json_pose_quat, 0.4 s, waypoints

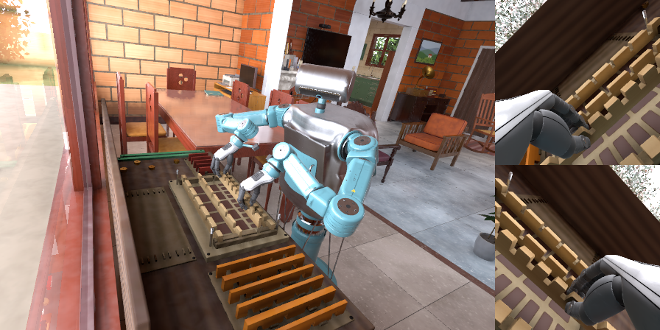R 465 -123 75, 1 -2 -100, 100 0 1, 5, tips 15 37 124, 24 58 125, 7 58 125. L 465 122 71, 1 -2 -100, -100 0 -1, 5, tips 15 -37 124, 24 -57 126, 7 -58 125. Base. Camera 907 827 586, -47 -79 -40, -88 46 13
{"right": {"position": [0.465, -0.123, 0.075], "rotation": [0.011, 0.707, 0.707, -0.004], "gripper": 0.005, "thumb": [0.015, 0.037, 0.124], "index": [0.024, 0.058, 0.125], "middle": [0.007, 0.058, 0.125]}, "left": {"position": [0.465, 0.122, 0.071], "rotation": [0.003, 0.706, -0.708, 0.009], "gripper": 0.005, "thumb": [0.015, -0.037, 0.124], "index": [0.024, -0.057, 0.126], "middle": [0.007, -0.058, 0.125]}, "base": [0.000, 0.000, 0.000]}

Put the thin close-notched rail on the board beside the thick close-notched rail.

{"right": {"position": [0.464, -0.123, 0.055], "rotation": [0.021, 0.707, 0.707, 0.006], "gripper": 0.000, "thumb": [0.017, 0.048, 0.120], "index": [0.023, 0.052, 0.123], "middle": [0.006, 0.052, 0.122]}, "left": {"position": [0.465, 0.122, 0.052], "rotation": [-0.007, 0.703, -0.711, 0.020], "gripper": 0.000, "thumb": [0.017, -0.051, 0.120], "index": [0.022, -0.049, 0.123], "middle": [0.006, -0.051, 0.122]}}
